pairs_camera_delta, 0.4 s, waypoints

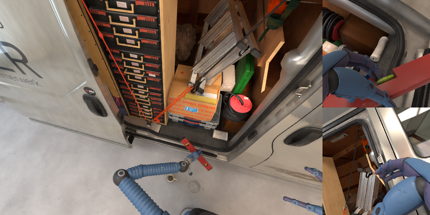R 514 291 626, -70 -51 50, 54 -83 -10, 116, tips 15 -27 139, 23 111 142, 6 111 142, -11 112 137. L 314 422 1516, 28 -2 96, -75 62 23, 54, tips 15 -6 145, 24 -75 143, 6 -76 143, -10 -36 58. Camera 2085, -4 -51 -86

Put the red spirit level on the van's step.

R: position x=+0 y=+0 z=+0 | L: position x=-47 y=-86 z=-15 rotation rx=-20.4 ry=+6.2 rz=-19.8 grip=-15 thumb thumb_x=+1 thumb_y=-31 thumb_z=+1 index index_x=-2 index_y=+18 index_z=-5 middle middle_x=+0 middle_y=+18 middle_z=-6 ring ring_x=+0 ring_y=+1 ring_z=+0
